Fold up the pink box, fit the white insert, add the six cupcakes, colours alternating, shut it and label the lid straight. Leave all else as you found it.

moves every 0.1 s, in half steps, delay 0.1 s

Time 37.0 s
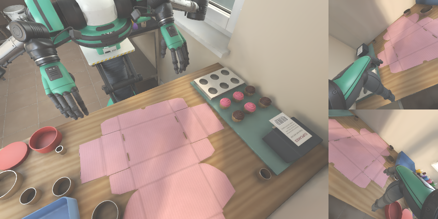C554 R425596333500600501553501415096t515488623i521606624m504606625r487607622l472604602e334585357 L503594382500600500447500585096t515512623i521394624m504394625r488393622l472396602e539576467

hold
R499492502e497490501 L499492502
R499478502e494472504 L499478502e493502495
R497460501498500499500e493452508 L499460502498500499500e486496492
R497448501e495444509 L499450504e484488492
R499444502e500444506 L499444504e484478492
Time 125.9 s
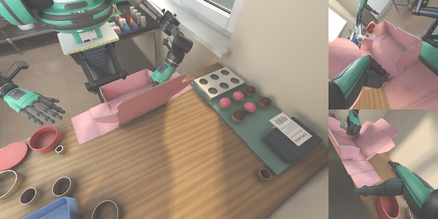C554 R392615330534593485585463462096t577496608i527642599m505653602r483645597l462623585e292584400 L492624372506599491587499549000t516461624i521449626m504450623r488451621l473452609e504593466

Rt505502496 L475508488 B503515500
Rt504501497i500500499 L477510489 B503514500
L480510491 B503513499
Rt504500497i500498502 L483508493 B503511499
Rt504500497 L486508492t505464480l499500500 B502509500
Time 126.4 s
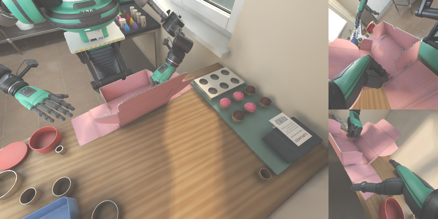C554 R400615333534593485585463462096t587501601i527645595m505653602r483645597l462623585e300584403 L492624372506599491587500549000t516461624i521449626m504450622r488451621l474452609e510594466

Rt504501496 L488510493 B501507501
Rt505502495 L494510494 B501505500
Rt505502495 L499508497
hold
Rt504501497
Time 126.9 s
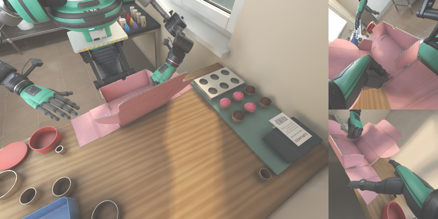C554 R403615334534593485585463462096t594502595i527643597m505653602r483645597l462623585e303584404 L492624372506599491587500549000t516461624i521449626m504450622r488451620l473452609e512595466

Rt505500495
Rt508500491
Rt511502485
Rt511506483
Rt508508486
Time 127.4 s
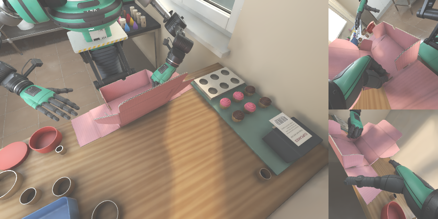C554 R403615334534593485585463462096t605504584i527643597m505653602r483645597l462623585e303584404 L492624372506599491587500549000t516461624i521449626m504450622r488451620l473452609e512595466

Rt505504491
Rt502501496
hold
R505504499502500504500 L501502498500500500500
R525518494507500516500 L500504500
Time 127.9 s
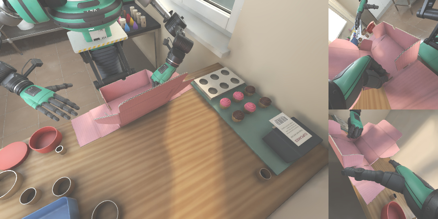C554 R403615334534593485585463462096t614510569i527643597m505653602r483645597l462623585e303584404 L492624372506599491587500549000t516461624i521449626m504450622r488451620l473452609e512595466

R541534489512502528500e514472401 L500508500502500501500
R546542485515504534500t500499500e531478388 L500510500503498502500
R542544483516504535500t500498499e556520412
R542542483515504534500e584562440
R545540487514502531500t500499500e589566455
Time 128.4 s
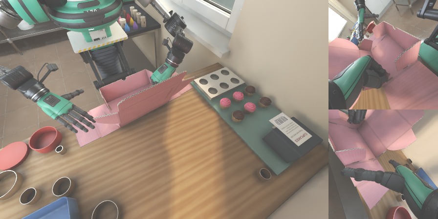C554 R412625331508600497590491457096t614508568i527643597m505653602r483645597l462623585e310582383 L492624372505599491587500550000t516461624i521449626m504450622r488452620l473452609e512595466

R532538493508502521500t500501500e560540473
R514538499504500509500t500501501
R502538501
R500532500t500499500 L503508499502500501500
R500520500
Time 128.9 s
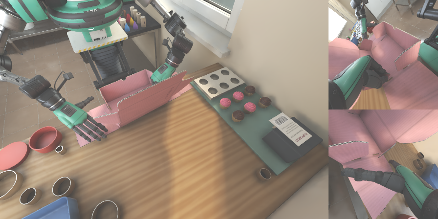C554 R416635330495600503590506456096t614509569i527643597m505653602r483645597l462623585e323592378 L492624372505599491587500550000t516461624i521449626m504450622r488452620l473452609e512595466

Rt500500499
Rt500500499 L503506499
hold
Rt500499500
hold
R501500498
hold
Lt504464480i497525487m501506498
hold
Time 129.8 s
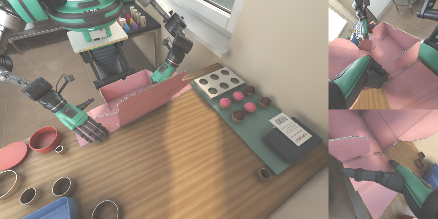C554 R416636330495600503590505456096t614508568i527643597m505653602r483645597l462623585e323593378 L492624372505599491587500550000t516460624i521448626m504450623r488452620l473452609e512595466

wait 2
R500504500
R500510500
R500514500
R500498500m500499502 L500500500500500500500
Rm500497504
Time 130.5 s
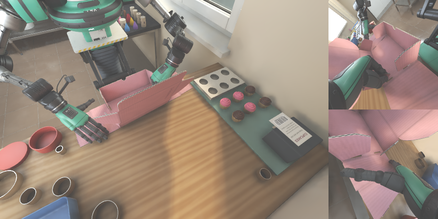C554 R416638330496600502590504456096t614508568i527644596m504655600r483645597l462623585e323593379 L492624372505599491587500550000t516460624i521448626m504450623r488452620l473452609e512595466

Rm499495505
Rm499497502
hold
Rm500498502
R499502502m501499502
R495502509
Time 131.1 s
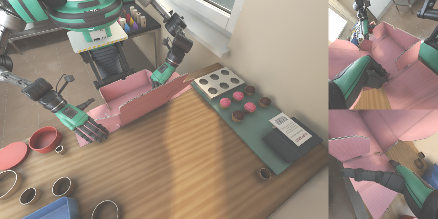C554 R416637330496600502590505456096t614508568i527644597m504653602r483645597l462623585e322593378 L492624372505599491587500550000t516460624i521448626m504449623r488451621l473452609e512595466

R490504517m502498503
R488504521499504502500m502498503 L502504501502504501500
R487502522499506502500 L502504501502506501500
R488500525502508501500m502496505 L500504500500508500500
R488500528502510501500m501497503 L500504500500510500500
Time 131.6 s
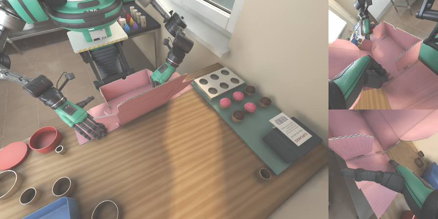C554 R414637334496600502589505454096t614508568i527644597m505655601r483645597l462623585e319591381 L492624372505599491588500548000t516460624i521448626m504449623r488451621l473452609e512595466

R489502526502510501500m500501498 L500504500502510501500
R490502522502508501500m499504494 L500504500502508501500
R495500513m498502496 Lm501507496
Rm498498501
Rm500497504
